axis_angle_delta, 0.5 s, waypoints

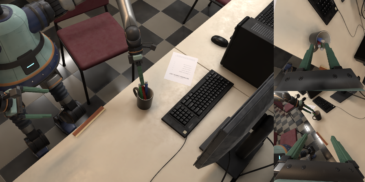R 409 -91 328, 23 74 -63, 76 -54 -36, 80. L 494 342 132, 51 -22 -83, 62 -58 53, 37. Camera 973 -277 1172, -36 44 -82, 73 68 4

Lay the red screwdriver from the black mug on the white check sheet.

right position: 0.0 0.0 0.0
left position: 1.1 -0.4 -1.9; rotation: -0.35 -0.48 0.80 0.1
